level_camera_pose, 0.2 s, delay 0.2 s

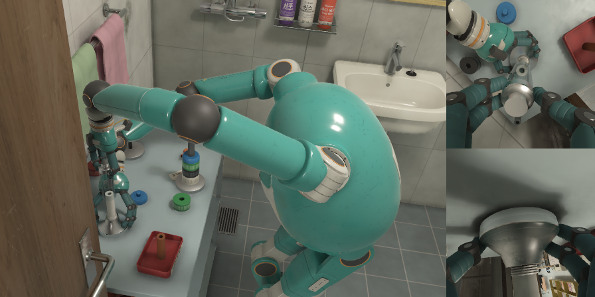R -261 985 915, 5 70 -71, 100 -8 -2, 73, tips 0 -48 145, 12 47 146, -12 36 146. L -260 780 912, -3 100 5, 65 6 -76, 26, tips 0 21 144, 12 -23 146, -12 -22 146. Base. Camera 1766, 4 60 80, 100 -6 0
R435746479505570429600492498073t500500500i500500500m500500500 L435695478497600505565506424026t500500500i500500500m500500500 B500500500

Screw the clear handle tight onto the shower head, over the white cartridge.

R435747479504571430600492498058t500538494i500471495m500470492 L435703478496600505572506431012t500472487i500525490m500526490
